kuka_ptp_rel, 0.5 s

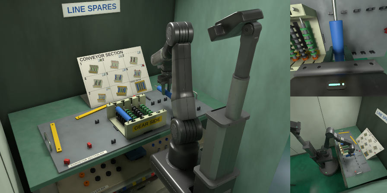R joints 13 29 91 -1 60 -18, 485 -168 152, 0 -1 -100, 8 -100 1, 31. Torso joints 479. Base. Camera -639 606 873, 76 -42 -49, -48 -88 1

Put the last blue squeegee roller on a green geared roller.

PTP_REL {A1 -14.29, A2 -3.43, A3 6.12, A4 0.05, A5 -2.64, A6 14.27}
GRIP(0.0)
